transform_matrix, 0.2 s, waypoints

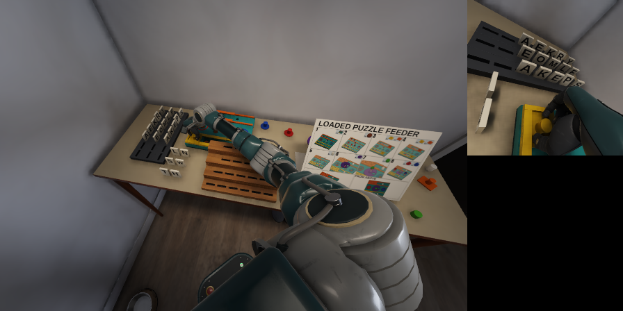R 699 -202 53, 0 0 -100, 96 29 0, 18, tips 15 24 124, 15 71 125, 7 44 74, -10 40 66, -21 39 59. Base. Head -34 54. Camera 114 -45 691, 48 -33 -82, -57 -82 0
matrix: -0.286 0.958 0.005 0.699 0.958 0.286 0.000 -0.202 -0.001 0.005 -1.000 0.053; gripper: 0.018; thumb: 0.015 0.024 0.124; index: 0.015 0.071 0.125; middle: 0.007 0.044 0.074; ring: -0.010 0.040 0.066; little: -0.021 0.039 0.059
base: 0.000 0.000 0.000
head: -0.602 0.951

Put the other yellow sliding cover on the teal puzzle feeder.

matrix: -0.280 0.960 0.009 0.693 0.960 0.280 -0.004 -0.209 -0.006 0.007 -1.000 0.096; gripper: 0.021; thumb: 0.015 0.022 0.124; index: 0.015 0.072 0.125; middle: 0.006 0.044 0.073
head: -0.600 0.951
